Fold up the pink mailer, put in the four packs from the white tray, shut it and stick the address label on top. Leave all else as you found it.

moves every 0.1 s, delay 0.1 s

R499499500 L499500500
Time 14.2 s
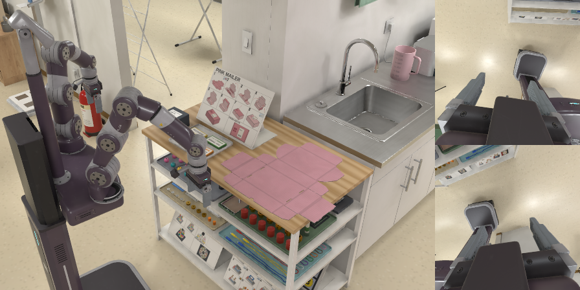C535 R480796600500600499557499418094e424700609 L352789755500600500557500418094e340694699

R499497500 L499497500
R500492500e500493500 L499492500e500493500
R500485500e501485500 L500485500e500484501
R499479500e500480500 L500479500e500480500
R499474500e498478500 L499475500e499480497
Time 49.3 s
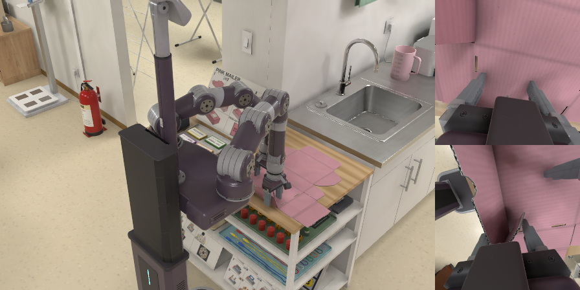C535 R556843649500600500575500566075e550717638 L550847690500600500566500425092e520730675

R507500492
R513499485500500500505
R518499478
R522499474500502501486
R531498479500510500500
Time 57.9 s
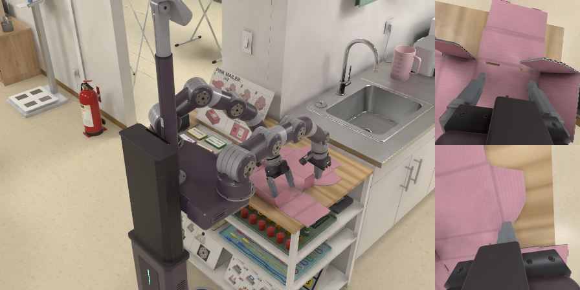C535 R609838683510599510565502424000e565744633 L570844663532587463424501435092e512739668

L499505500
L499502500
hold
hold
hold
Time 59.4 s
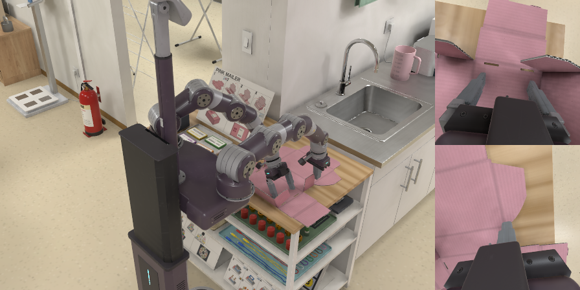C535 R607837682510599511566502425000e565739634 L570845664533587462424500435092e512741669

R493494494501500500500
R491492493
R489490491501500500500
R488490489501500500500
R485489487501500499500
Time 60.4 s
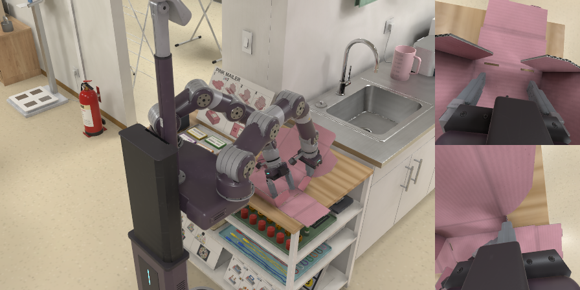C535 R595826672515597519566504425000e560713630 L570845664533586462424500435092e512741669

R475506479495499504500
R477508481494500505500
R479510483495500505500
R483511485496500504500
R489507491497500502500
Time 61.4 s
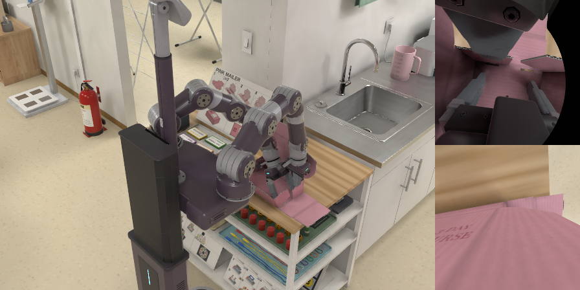C535 R582830661508599510566502425000e558711631 L570845664533587462424500435092e512740669

L487478514506499504500
L478470522511498508460
L471469525512499510500
L467471527512500511485
L465473528512500511500
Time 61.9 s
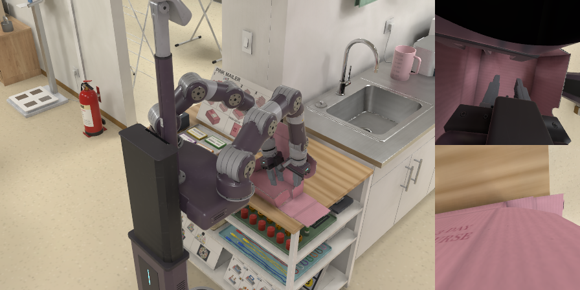C535 R582830661508599510566502425000e558711631 L559832674523594476425501434021e508720670

L463474529511500511495
L462481529510500510500
L460488532510500509500
L460494533509500509500
L462498532508500508500
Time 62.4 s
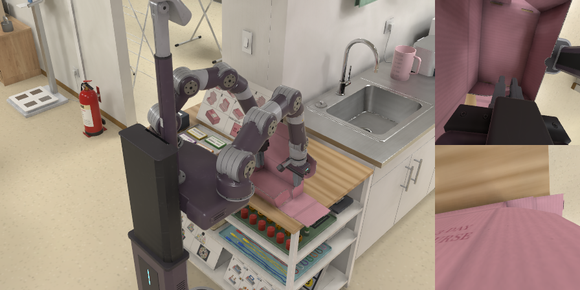C535 R582830661508599510566502425000e558711631 L538822690506600494425501434014e502706674

L476505519505500505500
L492512507
L502514504
L508511506
L509509507
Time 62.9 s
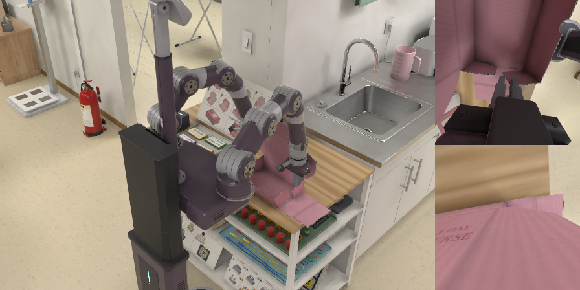C535 R582830661508599510566502425000e558711631 L531827698500600500425500434014e502711678

L507509507
L506510506
L505511505
L503507502
hold
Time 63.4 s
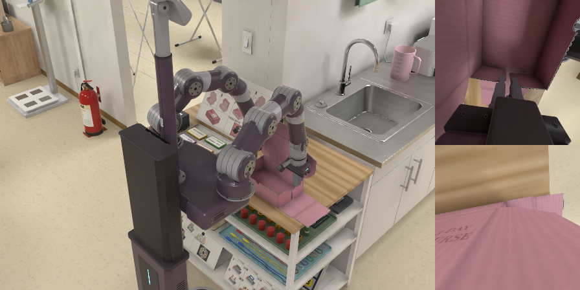C535 R582830661508599510566502425000e558711631 L535832702500600500425500434013e504716680

hold
R493494493498500502515
R488486488497500503530
R487485489495499504500
R488490490492499506515
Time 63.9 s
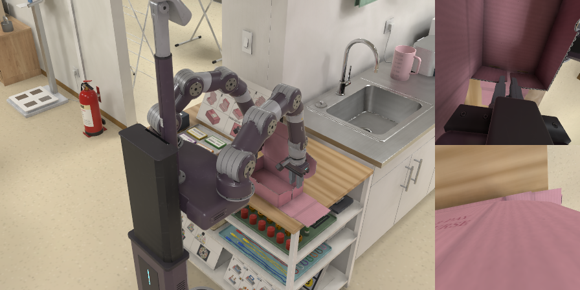C535 R579827658505600507566502425030e557707630 L536832702500600500425500434013e504716680

R493495494
R498501498498500502500
R499518499
R500534500500500500494
R500539500
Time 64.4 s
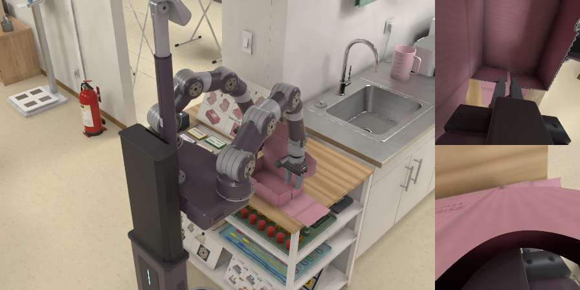C535 R576831655500600500566500425045e558713632 L536832702500600500425500434013e505716680

R500537500500500500480
R499529499
R499519499
R500509500
hold
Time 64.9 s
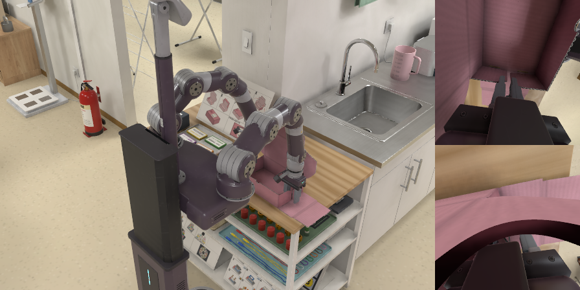C535 R576847655499600500566500425025e560726634 L536832702500600500425500434013e505716680

hold
R499499500500500499495
hold
hold
hold
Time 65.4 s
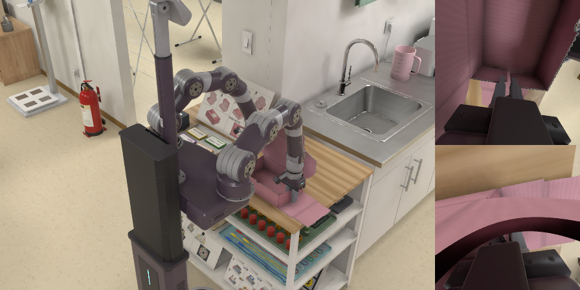C535 R576847656500600500566500425020e560726634 L536832702500600500425500434013e505716680

R500500499500500500480
hold
hold
hold
hold
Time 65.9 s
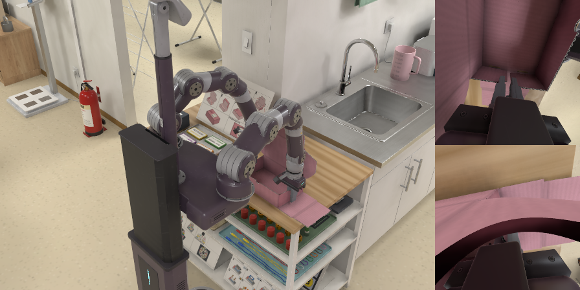C535 R577847655500600500566500425006e560726634 L536832702500600500425500434013e505716680

hold
L494490505497492498503
R499501499 L488479511493483496495
R499501499 L484479515490477495500
L482487518488474494500
L481493519487473494500
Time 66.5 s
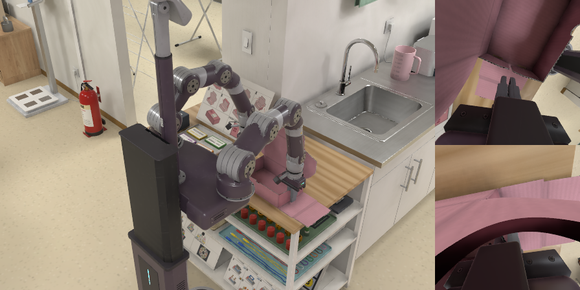C535 R577847655500600500566500425006e560725634 L528824709512598486454493412007e496711687

L481496520487473494494
L480500522488473494500
L480503524488473494500
L479507526488472494500
L478510528488472493500
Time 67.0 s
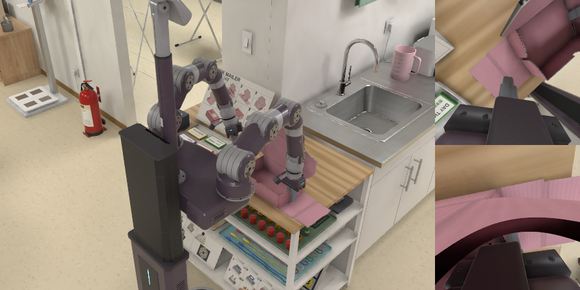C535 R576847655500600500566500425006e560725634 L517826722534591476502473404000e481716701

L478511529488473493500
L478512529488473494500
L479512528488473494500
L480511527489474494500
L488506516494484496500
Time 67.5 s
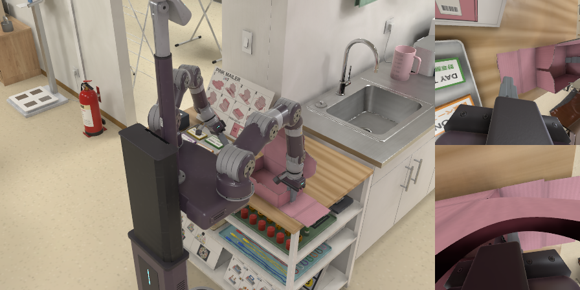C535 R576847656500600500566500425006e560725634 L506833738557580479541451423000e465729712

L496501504
hold
hold
hold
hold
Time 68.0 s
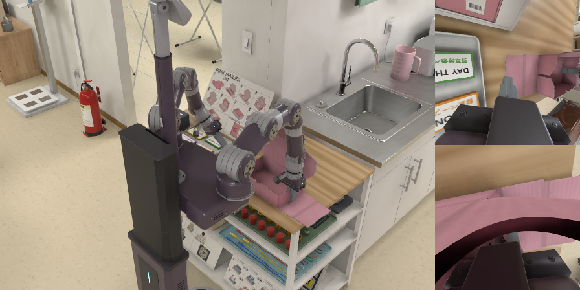C535 R576847655500600500566500425006e560725634 L505833739557579480542450424000e464730712

R500501498502500502500 L501506498
R500500498504500504500 L502513497500500501500
R500500498505500504500 L503514496
R500499498505500504500 L503514495
R500499498505500504500 L502514496
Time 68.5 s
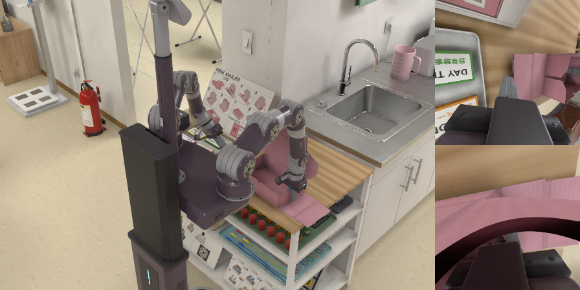C535 R576847655495600506566508426006e562725631 L507839737557580479542450424000e465735712

R500498499504500504500 L503513495500500500500
R500498499503500503500 L511507486
L517500479
R500500498499500499500 L513494483
R500500499496500497500 L507489490
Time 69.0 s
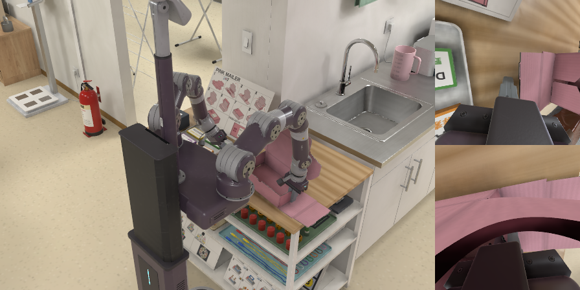C535 R577847655493599508566510426006e563725630 L513841731556580480543451424000e469736710

R499500500495500496500 L504484493
R498500501496500497500 L506480491499500500510
R499501500497500497500 L509475489499500502507
R500503499496500497500 L511473486498500505509
R500503498497500498500 L512473485497500507500
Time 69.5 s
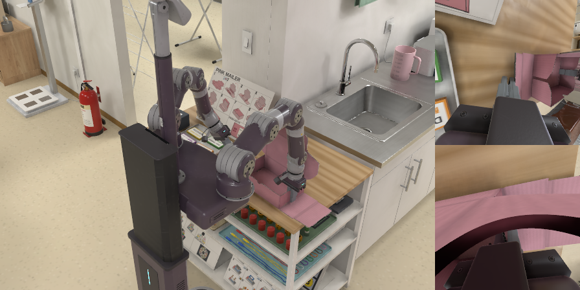C535 R576847655500600501566501425006e561725633 L517829726553582479546452425012e473724706

L513474484496499508519
L516477483497499510500
L517481480499499512518
L518485479501499513500
L519488478502499514511
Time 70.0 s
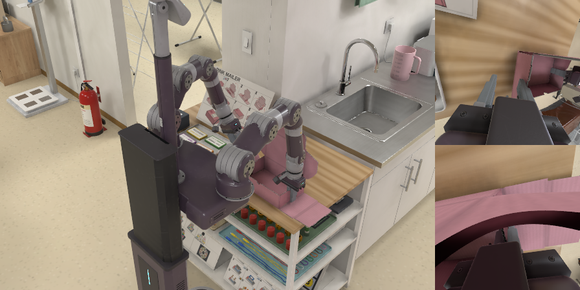C535 R576847656500600500566500425006e560725634 L524820717537590478556459428046e484710698

L520493477502499514500
L521498476502499513507
L520504476501500510500
L519510477501500506506
L517517480
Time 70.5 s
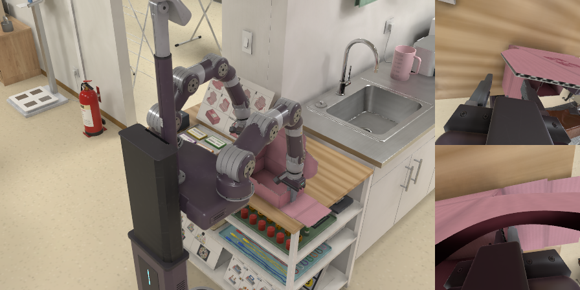C535 R577847655500600501566500425006e560725634 L535820705517597481564474428070e498708689

L514521481
L508522483
L503519486500501500496
L500517489502501502500
L498518492504500504495
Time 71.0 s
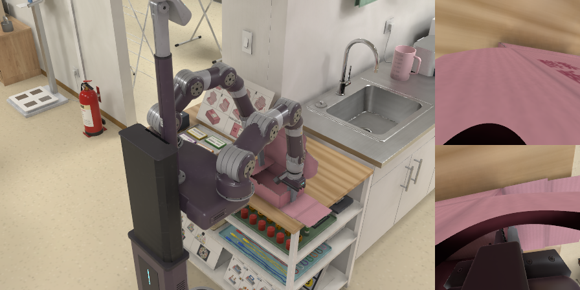C535 R577847655500600501566500425006e560725634 L540831697515597482564476427066e504716686

L498517496507500505500
L497515500508500507492
L497513502509500507500
L497511503509500507490
L496509503509500508500
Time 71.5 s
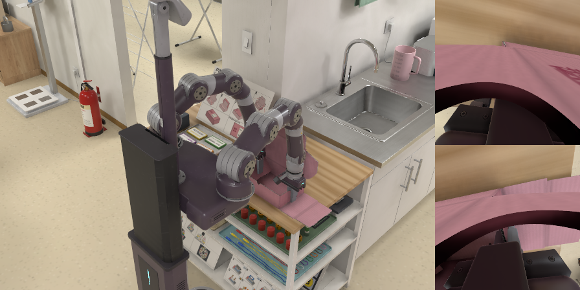C535 R577847655500600501566500425006e560725634 L539839697503600495566494425043e510720682

L496509503509501508491
L495508504510501507500
L496508503509500507497
L497505502506500505500
L498505501
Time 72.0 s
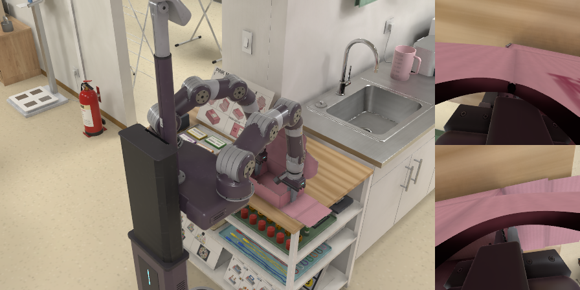C535 R577847655500600500566500425006e560725634 L537841699492599510566513426035e514724677

L498505501501500502508
hold
hold
hold
hold
L496507499502500502490
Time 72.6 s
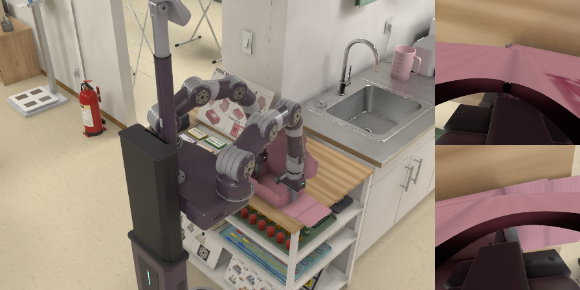C535 R577847655500600500566500425006e560726634 L537841699491599510566513426035e514724677

L493509498502499502500
L492509498502499502500
L492509499503499504490
L492508499500499501490
L493508498497500498490
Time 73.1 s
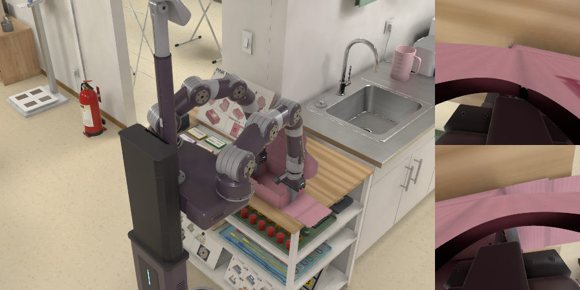C535 R577847655500600500566500425006e560726634 L537842699496600505567506426024e513723679

L495508498495500497490
L496507498495500497490
L497506498496500497490
L497506498497500498491
L495506500503500503492
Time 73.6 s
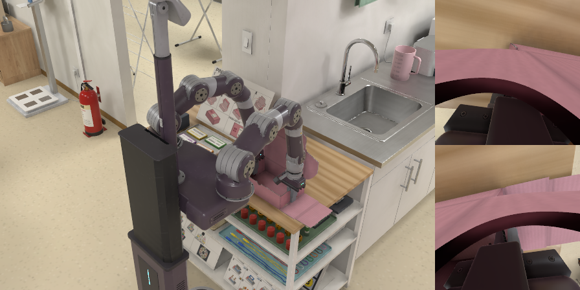C535 R576847655500600500566500425006e560726634 L537842698504600496567494426015e510722683

L493506502508500508493
L492506503510501510493
L492506505511501510500
L492506505511500511500
L492505506511501510500
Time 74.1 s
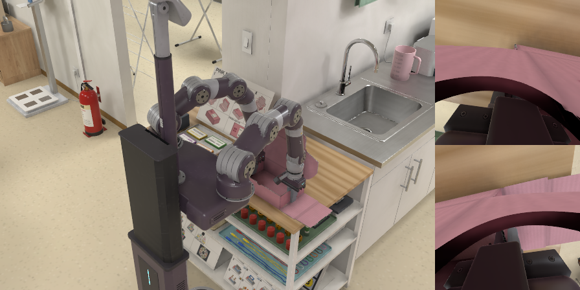C535 R577847655500600500566500425006e560726634 L535842699493599508567511427016e513723679

L492505505509501509500
L494505503506501507491
L496505500501501502491
L499505497496501498491
L500505496494501496492
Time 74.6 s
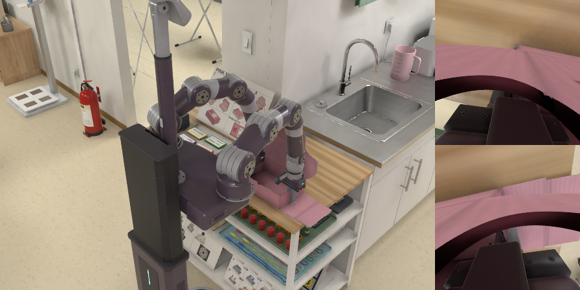C535 R576847655500600500566500425006e560725634 L535842699496600505567506426015e513723680

L501504496494501496492
L500504497497500498493
L499504498499500500493
hold
hold
